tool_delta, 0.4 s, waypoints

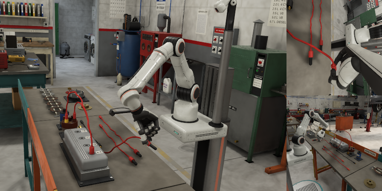R 68 626 1367, 36 88 -31, 30 20 93, 7, tips 24 43 154, 26 80 157, 9 64 89, -15 61 80, -31 59 72. Base. Camera 1622, 2 26 96, 100 -6 0

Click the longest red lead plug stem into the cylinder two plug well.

R546503422483536461493t502516494i503484491m500500500r500500500l501500500 B500500500
